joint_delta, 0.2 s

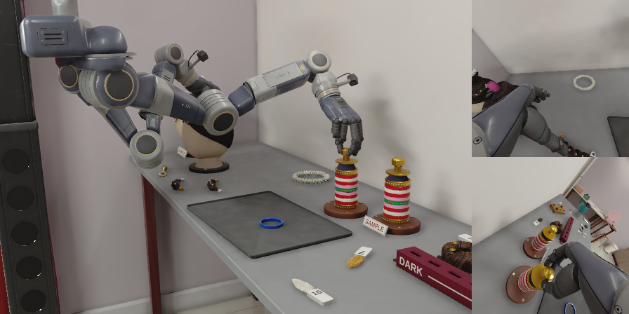R joints -14 75 29 35 -67 -99 75, 661 -274 929, 0 0 -100, 4 -100 0, 25, tips 14 25 125, 25 65 126, 5 64 125, -10 42 56, -22 42 51. L joints -48 50 42 121 -39 -108 10, 474 140 982, 16 -30 -94, -88 -48 0, 96, tips 15 12 123, 21 -106 124, 4 -106 125, -13 -107 122, -28 -104 102. Torso joints 507. Base. Camera -119 -1322 1209, 40 89 -22, 91 -41 -3

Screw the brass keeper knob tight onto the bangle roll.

R485462496582524533392510t500494500i500508500m500506500r500500502l501499501 L500500500501500500500500 B500500500
